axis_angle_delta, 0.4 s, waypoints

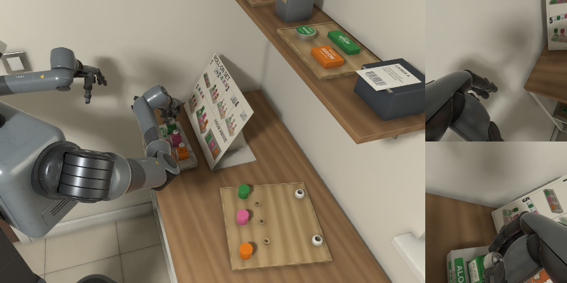R 686 2 95, 1 0 -100, 99 13 1, 24, tips 16 24 124, 25 63 125, 6 66 124, -14 43 56. L 543 236 237, 1 0 -100, -97 -26 -1, 96, tips 17 13 122, 29 -106 123, 6 -107 125, -18 -107 121. Camera -224 -674 1059, 64 33 -70, 48 -88 2

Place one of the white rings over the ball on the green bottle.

right position: 0.0 0.0 -0.2; rotation: 0.11 0.99 -0.05 0.2; gripper: 2.2; thumb: 0.0 -0.1 0.0; index: 0.0 0.1 0.0; middle: 0.0 0.1 0.0; ring: 0.0 0.0 0.0
left position: 0.1 0.0 0.0
